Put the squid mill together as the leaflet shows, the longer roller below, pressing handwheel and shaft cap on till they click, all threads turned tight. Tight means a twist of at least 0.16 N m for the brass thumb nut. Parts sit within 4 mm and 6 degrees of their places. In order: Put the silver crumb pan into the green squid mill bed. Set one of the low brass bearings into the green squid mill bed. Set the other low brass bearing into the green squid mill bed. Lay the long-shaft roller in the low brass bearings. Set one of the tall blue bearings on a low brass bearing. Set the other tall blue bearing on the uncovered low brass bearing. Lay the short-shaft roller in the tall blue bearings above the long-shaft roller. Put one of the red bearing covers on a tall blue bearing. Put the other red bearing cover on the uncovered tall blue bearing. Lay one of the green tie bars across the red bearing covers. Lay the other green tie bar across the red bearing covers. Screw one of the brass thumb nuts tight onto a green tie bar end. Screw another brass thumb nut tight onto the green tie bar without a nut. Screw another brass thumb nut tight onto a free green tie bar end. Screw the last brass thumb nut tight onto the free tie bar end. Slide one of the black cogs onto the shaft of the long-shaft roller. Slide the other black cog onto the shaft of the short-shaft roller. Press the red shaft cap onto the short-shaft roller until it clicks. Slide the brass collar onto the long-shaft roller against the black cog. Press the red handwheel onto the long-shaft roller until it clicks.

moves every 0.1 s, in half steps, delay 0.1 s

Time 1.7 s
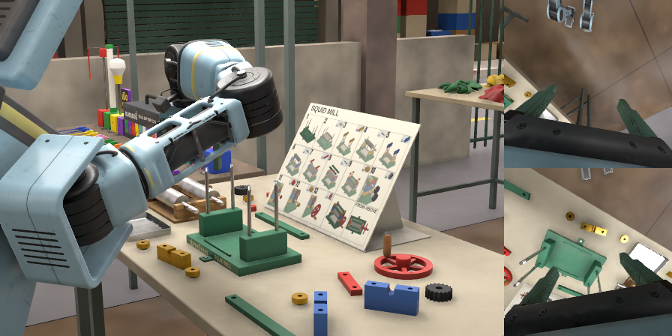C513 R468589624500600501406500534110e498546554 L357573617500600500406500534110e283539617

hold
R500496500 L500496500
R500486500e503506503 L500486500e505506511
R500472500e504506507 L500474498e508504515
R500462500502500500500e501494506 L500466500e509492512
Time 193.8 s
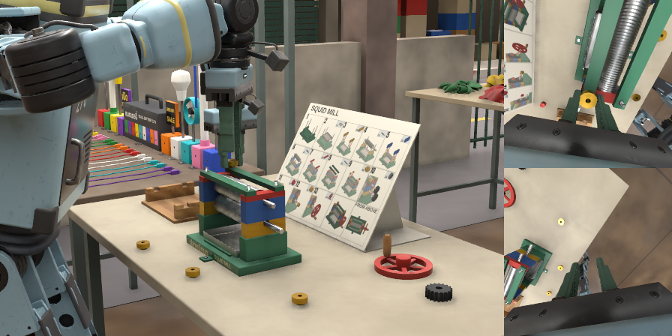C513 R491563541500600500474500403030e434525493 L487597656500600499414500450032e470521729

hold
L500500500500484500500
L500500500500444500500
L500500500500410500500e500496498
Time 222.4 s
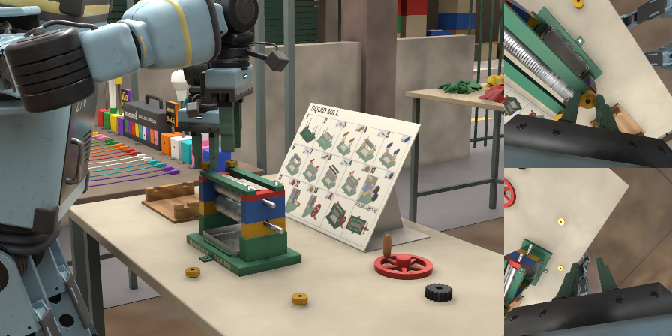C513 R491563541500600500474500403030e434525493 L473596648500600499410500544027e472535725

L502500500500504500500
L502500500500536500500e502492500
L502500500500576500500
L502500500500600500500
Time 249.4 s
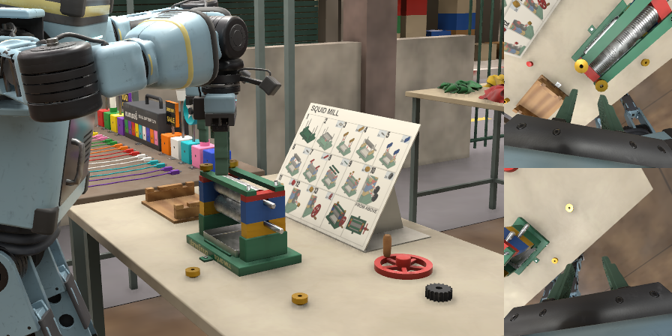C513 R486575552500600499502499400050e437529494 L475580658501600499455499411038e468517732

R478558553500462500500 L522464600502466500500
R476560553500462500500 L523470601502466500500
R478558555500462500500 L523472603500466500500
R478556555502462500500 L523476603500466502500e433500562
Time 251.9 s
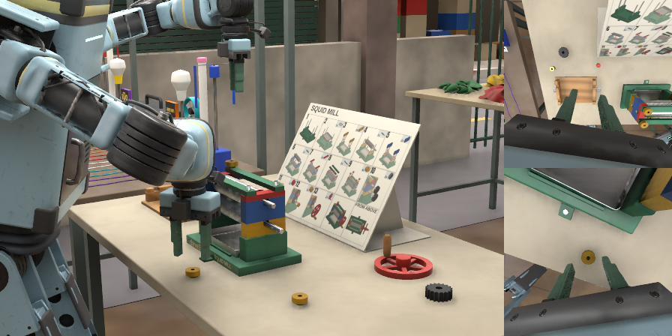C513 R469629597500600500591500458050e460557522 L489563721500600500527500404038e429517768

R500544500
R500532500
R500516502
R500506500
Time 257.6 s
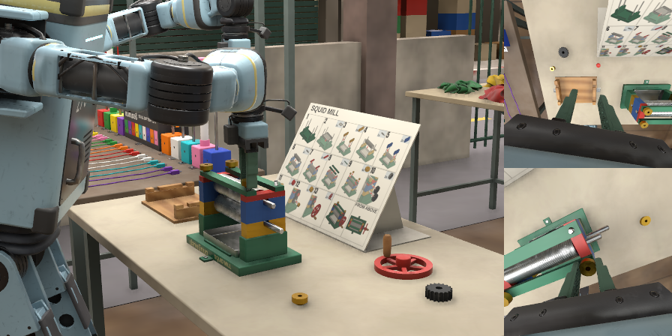C513 R498595606501600500522499402027e472539534 L489563721500600500527500404038e429517768

R500502500500604500500
R500502500500604500500
R500502500500604500500
R498502500500602500500
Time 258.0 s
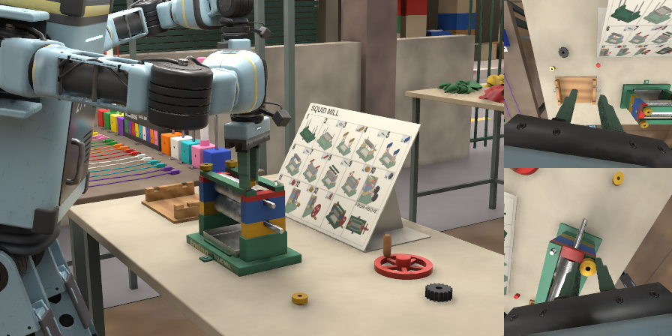C513 R498595606500600500448500415027e472540534 L489563721500600500527500404038e429517768

R498502500500602500500
R498502500500596500500
R500502500500560500500e500500500
R500502500500522500500
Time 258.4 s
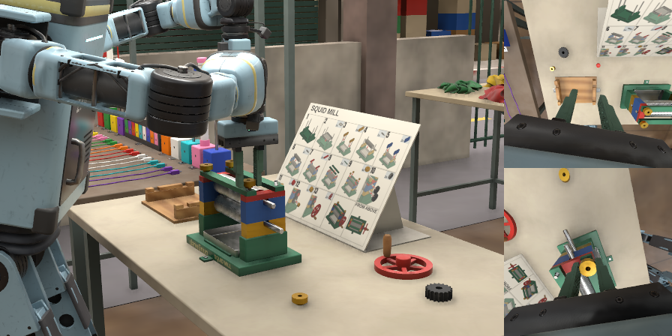C513 R498595606500600500404500473027e471543534 L489562721500600500527500404038e429517768

hold
hold
R500502500500500500512
hold
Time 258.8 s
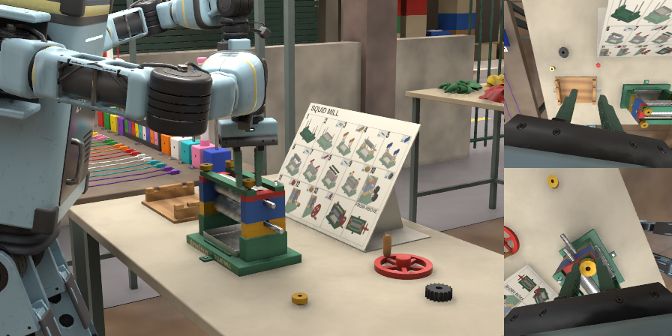C513 R498595606500600500401500483027e471542534 L489562721500600500527500404038e429517768

hold
hold
R500500500500492500500
R500500500500456500500
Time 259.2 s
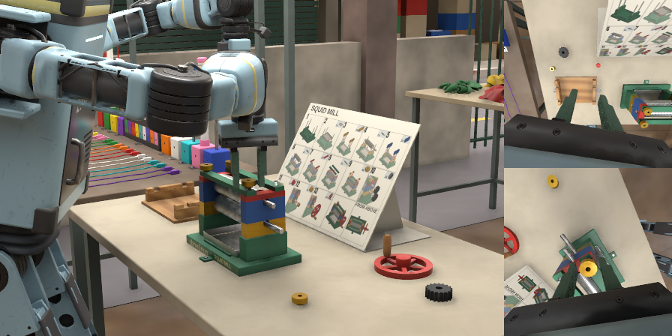C513 R498595606500600500401500483039e471542534 L489562721500600500527500404038e429517768

R500500500500418500500
R500500500500400500500
R500500500500396500500
R500498500500394500500
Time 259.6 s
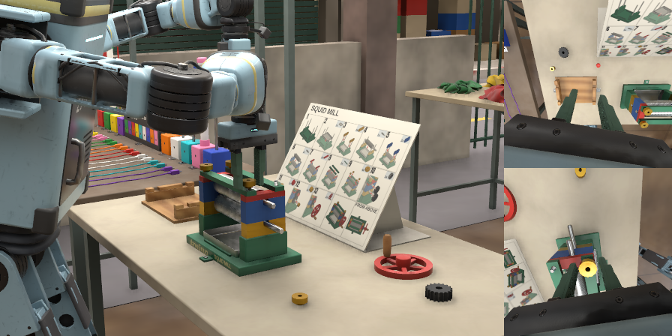C513 R498595606500600500422500437039e471541534 L489562721500600500527500404038e429517768

R500498500500394500500
R500500500500396500500
R500502500500396500500e502486500
R500500500500396500500
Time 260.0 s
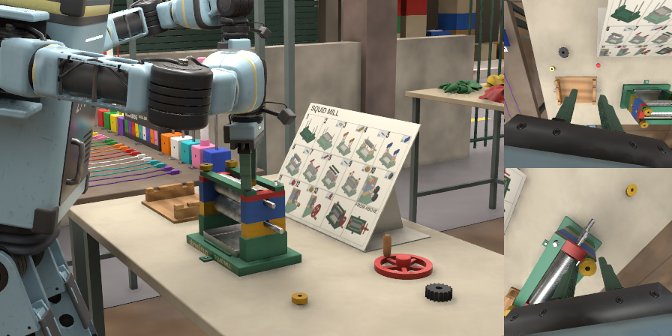C513 R498595606501600499490499401039e472540534 L489562721500600500527500404038e429517768

R500498500500396500500
R500500500500394500500
R500500500500394500500
R500500500500396500500
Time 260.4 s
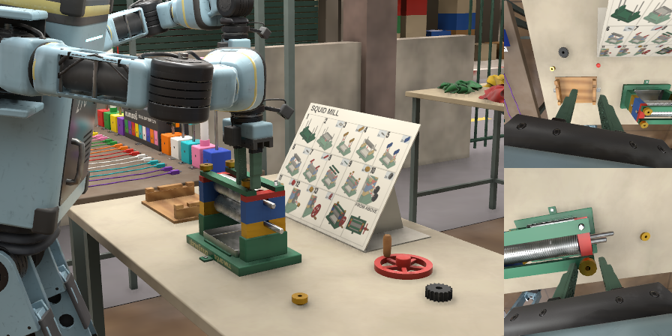C513 R498595606501600500563499423039e472538534 L489562721500600500527500404038e429517768

R500500500500396502500
R500500500500396502500
R500500500500396500500
R500500500500394500500e502488500
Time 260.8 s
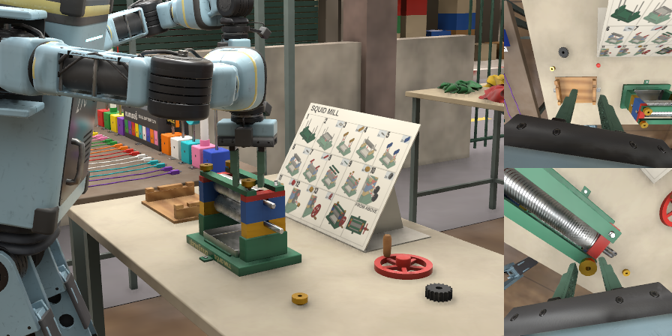C513 R498595606500600500599500490039e472537534 L489562721500600500527500404038e429517768

R500500500500394500500
R500500500500396500500
R500498500500396500500
R500500500500396500500
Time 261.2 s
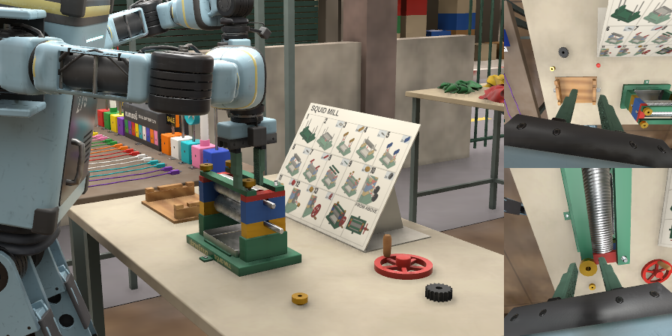C513 R498595606501600500577499563039e472535534 L489562721500600500527500404038e429517768

R500500500500396500500
R500500500500396500500
R500500500500394500500e500488502
R500500500500394500500
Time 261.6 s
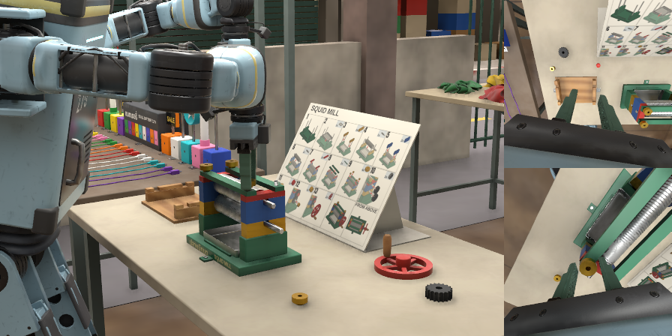C513 R498595606501600500510500599039e472534534 L489562721500600500527500404038e429517768

R500500500500396500500
R500500500498396500500
R502500500498402500500
R500500500500438500500
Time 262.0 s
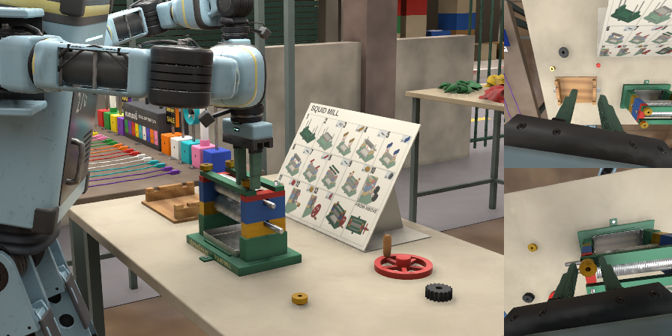C513 R498595606501600500437500577039e472533534 L489563721500600500527500404038e429517768

hold
hold
R500500500500500500461
hold
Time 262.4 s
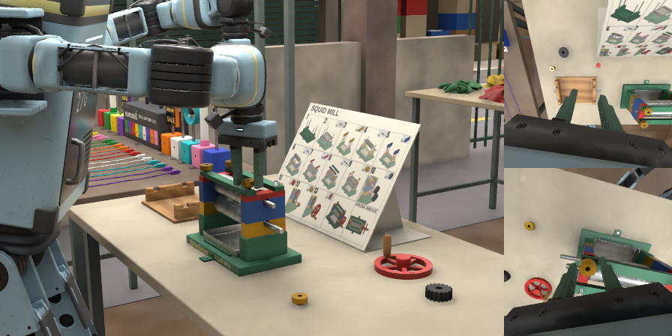C513 R497595606501600500418501557039e472532534 L489562721500600500527500404038e429517768

hold
R500500500
R500500500500508500500
R500500500500544500500
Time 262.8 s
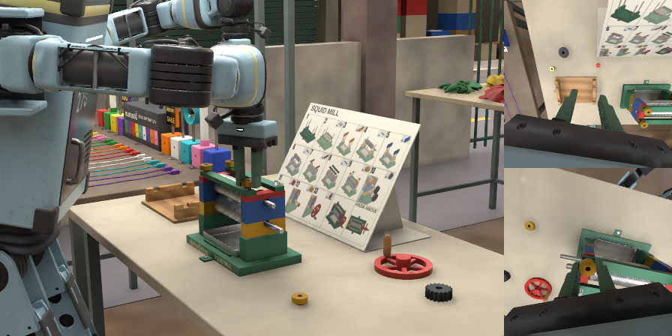C513 R498595606501600500418501557027e472532534 L489562721500600500527500404038e429517768

R500500500500584500500
R500500500500602500500
R500500500500604500500e500498500
R500500500500606500500
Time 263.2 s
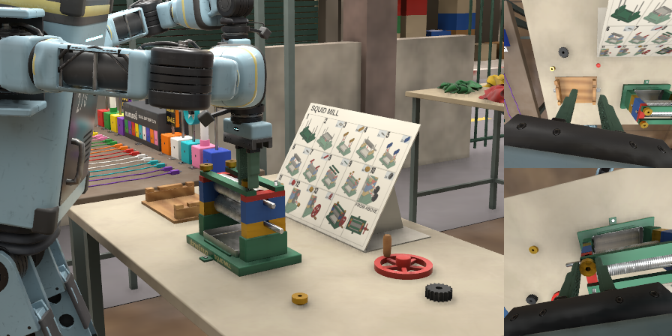C513 R498595606501600500457500590027e472534534 L489563721500600500527500404038e429517768

R502500500500606500500
R502500500500606500500
R502500500500604500500
R502500500500604500500
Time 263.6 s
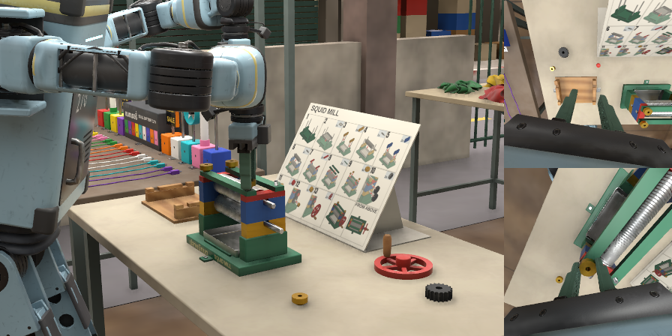C513 R498595606500600500534500594027e472534534 L489562721500600500527500404038e429517768

R501500498500606500500
R501500498500606500500
R501500498500606500500e500500500
R500500498500606498500
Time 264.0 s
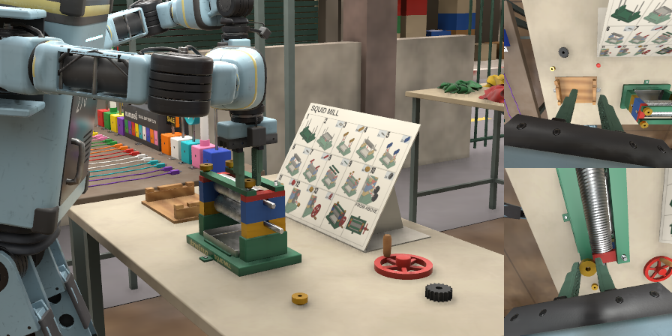C513 R498595606500600500591500543027e472536534 L489563721500600500527500404038e429517768

R500500498500606498500
R500500498500604500500
R500500498500604500500
R500500498500606500500
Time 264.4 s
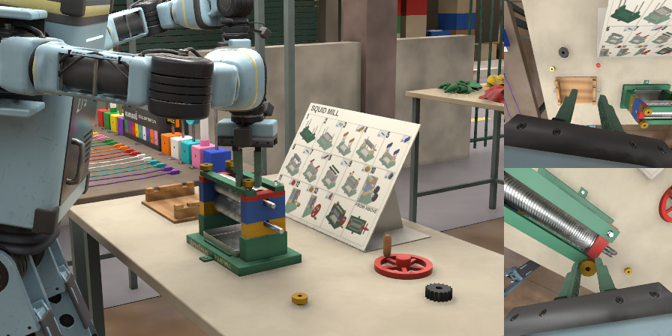C513 R498595606501600500594499466027e472537534 L490563721500600500527500404038e429517768

R500500498500606500500
R500500498500606500500e500500500
R500500498500606500500
R498500499498606500500
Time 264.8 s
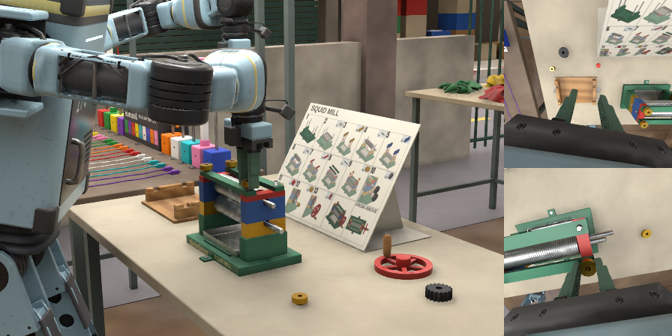C513 R498595606501600500542500409027e472538534 L489563721500600500527500404038e429517768

R498500499498604500500
R498500499500604500500
R498500500500604500500
R498500500498606500500
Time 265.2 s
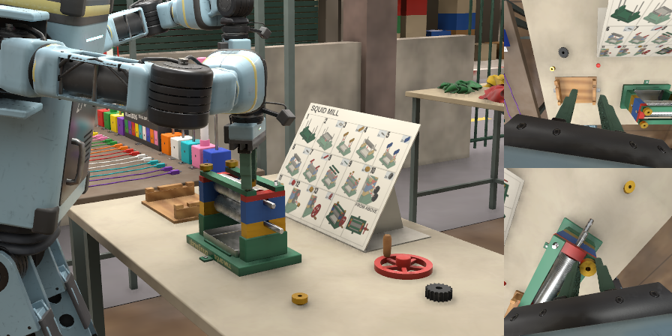C513 R498595606501600500465500406027e472540534 L490563721500600500527500404038e429517768

R498500500500606500500
R498500500500604500500e500504500
R498500500500598500500 L500500500
R498500500500562500500
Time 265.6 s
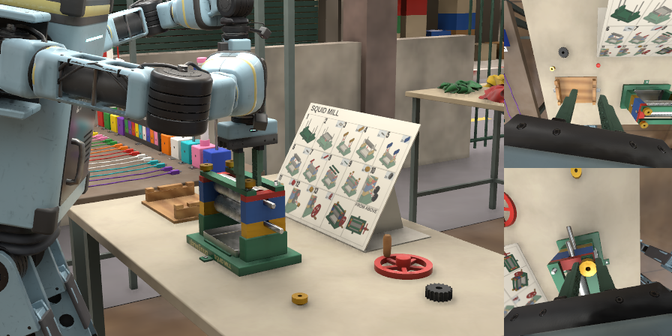C513 R498595606501600500409500459027e471542534 L490563721500600500527500404038e429517768

hold
R500500500500504500500
hold
hold
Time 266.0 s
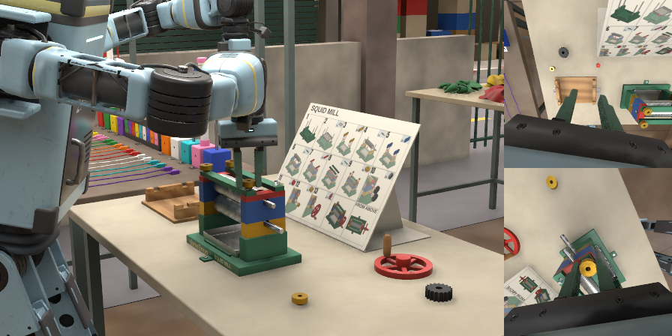C513 R498595606501600500401501485027e471542534 L490562721500600500527500404038e429517768

R500500500500500500512
hold
hold
hold
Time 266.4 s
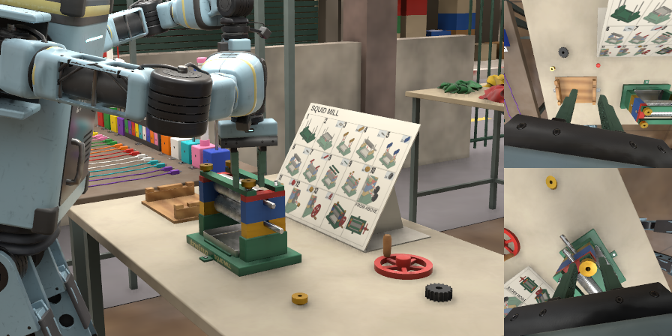C513 R498595606501600500401501486039e471543534 L489562721500600500527500404038e429517768

R500500500500492500500
R500500500500456500500
R500500500500418500500
R500500500500398500500
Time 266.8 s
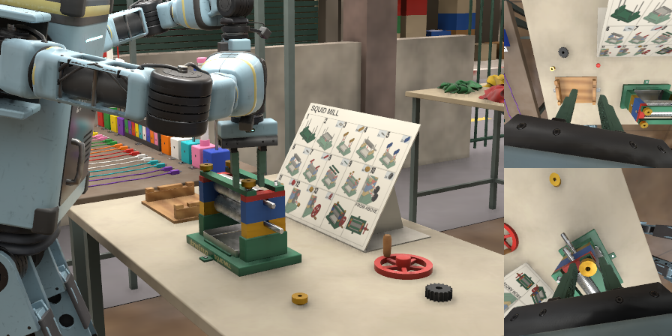C513 R498595606501600500404501472039e471542534 L489563721500600500527500404038e429517768

R500498500500396500500
R500498500500396500500
R500500500500396500500e502484501
R500500500500394500500
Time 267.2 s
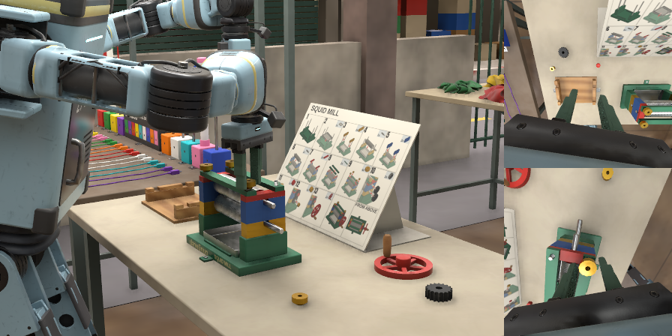C513 R498595606501600500450500413039e472541534 L489562721500600500527500404038e429517768

R500500500500394500500
R500502500500396500500
R500500500500396500500
R500498500500396500500
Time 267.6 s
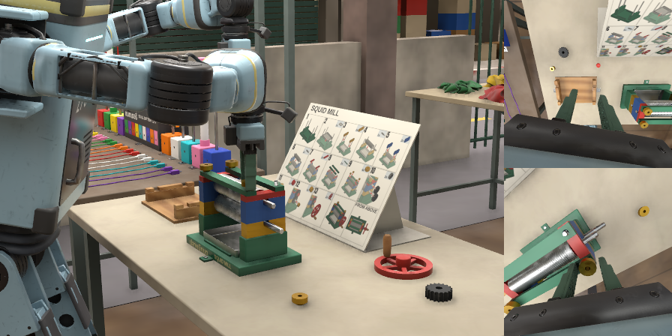C513 R498595606501600500526500404039e472538534 L489563721500600500527500404038e429517768

R500500500500396500500
R500500500500396500500
R500500500500394500500
R500500500500394500500e502488500
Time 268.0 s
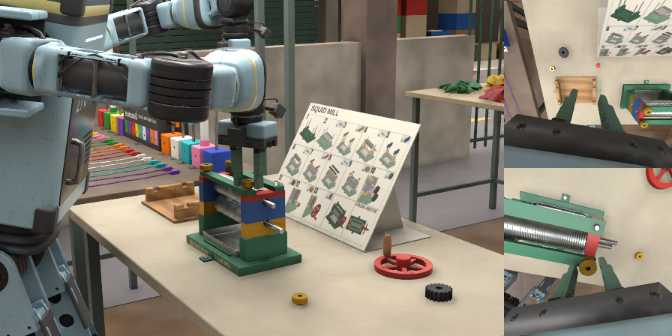C513 R498595606501600500587499450039e472537534 L489563721500600500527500404038e429517768

R500500500500396500500
R500500500500396500500
R500500500500396500500
R500500500500396500500
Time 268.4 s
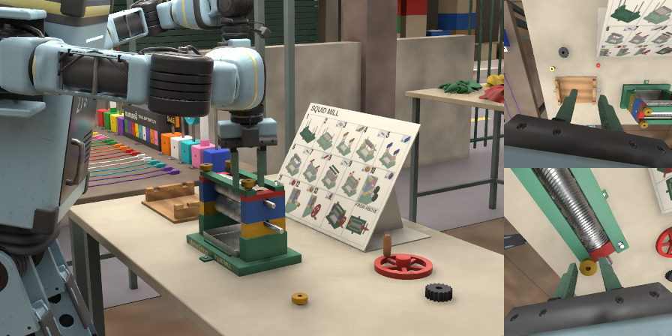C513 R498595606501600500596499526039e472535534 L489562721500600500527500404038e429517768

R500500500500396500500
R500500500500394500500
R500500500498394500500
R500500500498396500500e500488502
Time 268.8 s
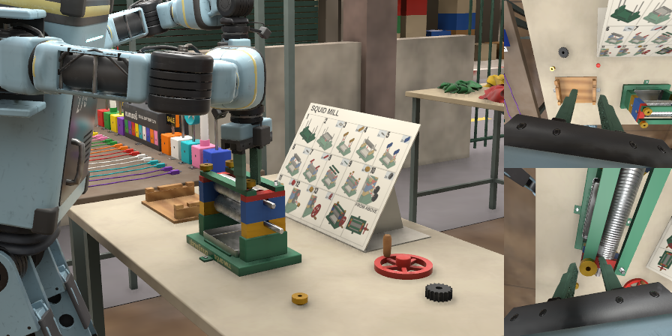C513 R498595606501600500549499587039e472535534 L489562721500600500527500404038e429517768

R500500500500396502500
R500500500500396502500
R500502500500396500500
R500500500500394500500
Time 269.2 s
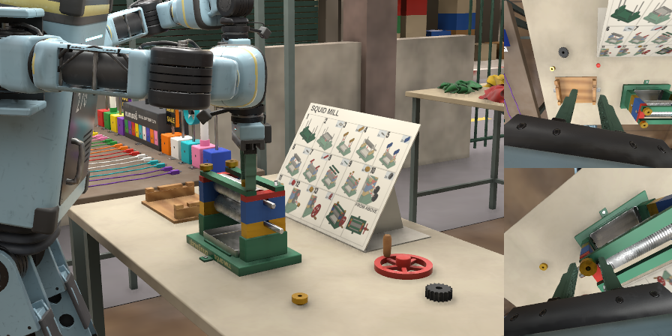C513 R498595606500600500474500596039e472533534 L489563721500600500527500404038e429517768

R500498500500402500500
R500498500500440500500
R500500500500478500500
hold
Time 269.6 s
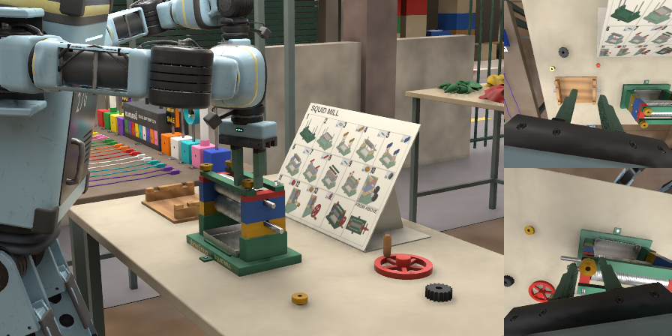C513 R498595606500600500421500561039e472533534 L489562721500600500527500404038e429517768

R500500500500500500461
hold
hold
hold
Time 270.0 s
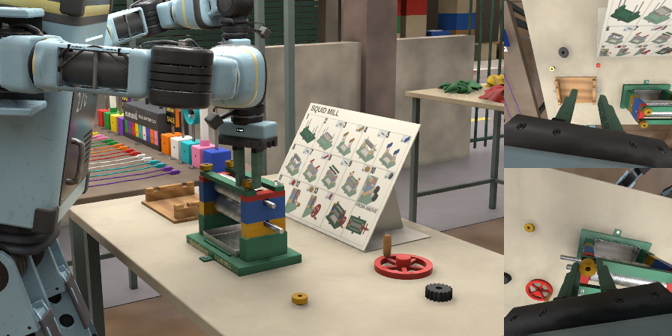C513 R498595606500600500419500559027e472533534 L489562721500600500527500404038e429517768

R500500500500508500500
R500500500500544500500
R500500500500582500500e502496500
R500500500500600500500
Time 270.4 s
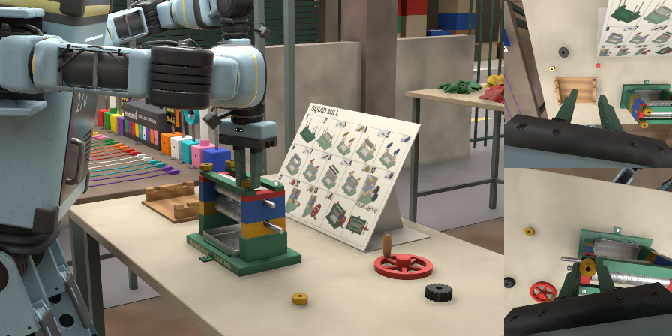C513 R498595606500600500428500570027e472533534 L489562721500600500527500404038e429517768

R500500500500604500500
R502500500500606500500
R502500500500606500500
R502500500500606498500
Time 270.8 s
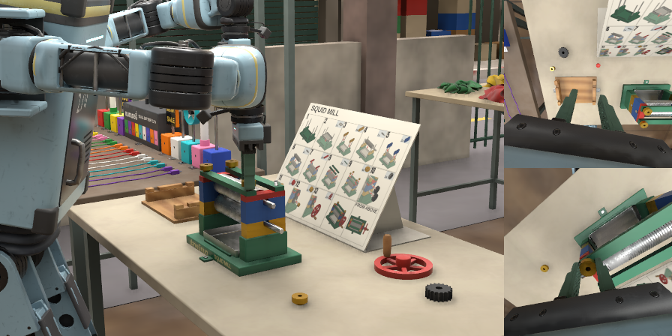C513 R497595606500600500497500600027e473533534 L489562721500600500527500404038e429517768

R502500500500604500500
R502500500500604500500
R501500498500606498500e500500500
R501500498500606500500
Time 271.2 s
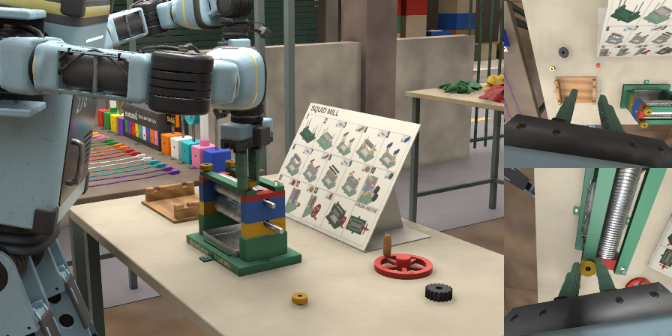C513 R498595606501600500568499573027e472535534 L489562721500600500527500404038e429517768

R501500498500604500500
R500500498498604500500
R500500498498604500500
R500500498500606500500
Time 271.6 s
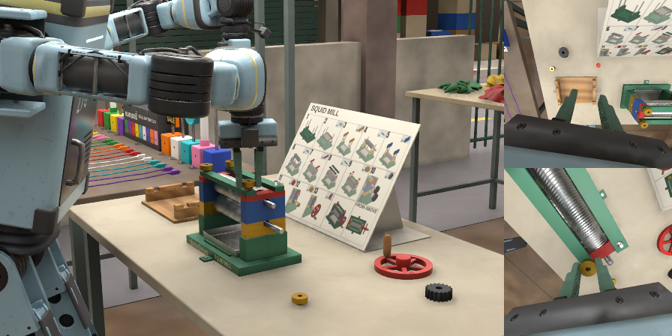C513 R498595606501600500600499503027e472536534 L489563721500600500527500404038e429517768

R500500498500606500500
R500500498498604500500e500500502
R500500498500604500500
R500500498500604500500
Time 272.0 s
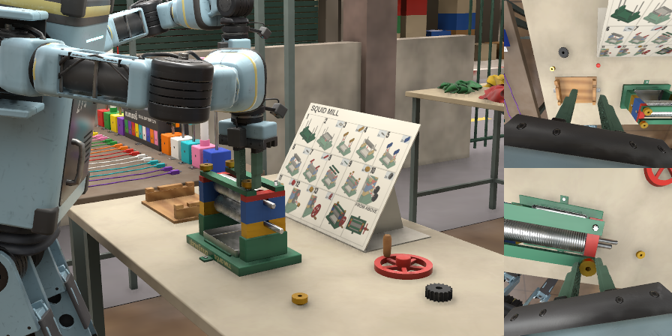C513 R498595606501600500573499432027e472538534 L490562721500600500527500404038e429517768

R498500499498604500500
R498500499500606500500
R498500499500606500500
R498500499500604500500
